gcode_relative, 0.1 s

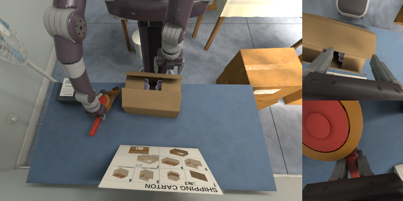R 517 -300 51, 19 -4 -98, 21 98 0, 27. L 342 54 255, 1 0 -100, 0 100 0, 92. Base. Camera 695 0 825, -34 -3 -94, -3 100 -2

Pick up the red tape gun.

T1 G91 G1 X-4.9 Y0.6 Z11.2 A-0.6 B-3.4 C0.0 S0.5
